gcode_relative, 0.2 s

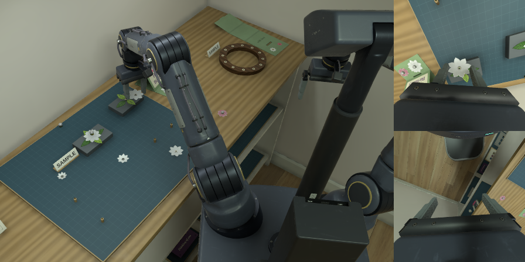R 367 -89 1110, 0 0 -100, 0 100 0, 110. L 490 500 939, -1 0 -100, -60 80 0, 52. Base. Camera -599 264 1930, 69 1 -73, 8 -99 6

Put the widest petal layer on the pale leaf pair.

T2 G91 G1 X11.0 Y21.3 Z-3.9 A0.0 B0.0 C0.0 S49.6
